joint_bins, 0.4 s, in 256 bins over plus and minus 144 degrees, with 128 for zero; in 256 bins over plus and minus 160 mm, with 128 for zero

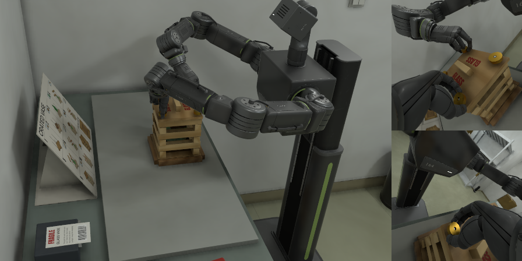R joints 112 45 -99 105 141 -78 -68, 404 -102 1057, 0 0 -100, -56 83 1, 23, tips 13 21 105, 20 57 106, 5 57 106, -8 34 56, -18 33 50. L joints 105 26 -93 77 130 -73 -53, 525 19 1058, 0 0 -100, 19 98 0, 24, tips 12 -21 105, 20 -56 105, 5 -58 105, -8 -35 47, -18 -35 43. Torso joints 666. Base. Camera 769 1274 1788, -24 -82 -53, -97 25 5

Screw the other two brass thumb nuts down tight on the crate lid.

133 134 124 137 121 142 151 18 129 137 125 127 125 127 128 126 126 128 128 127 128 128 126 144 131 111 146 109 150 184 97 128 131 128 128 124 128 128 125 128 128 128 128 128 128 128 128 128 128 128
